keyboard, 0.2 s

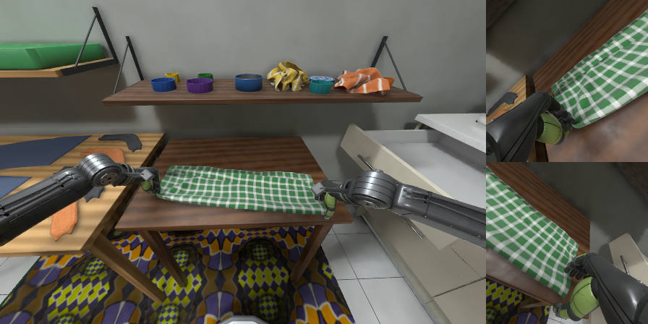R 266 450 336, 0 100 -1, 7 1 100, 61, tips 15 9 124, 21 85 126, 4 84 125, -13 85 122, -28 87 109. L -323 456 405, 0 100 0, -11 0 -99, 0, tips 12 -44 122, 21 -51 126, 4 -52 125, -12 -47 122, -27 -49 109. Base. Head 0 38. Camera 1244, 0 62 79, 100 0 0

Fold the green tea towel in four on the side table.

R> f13 s1
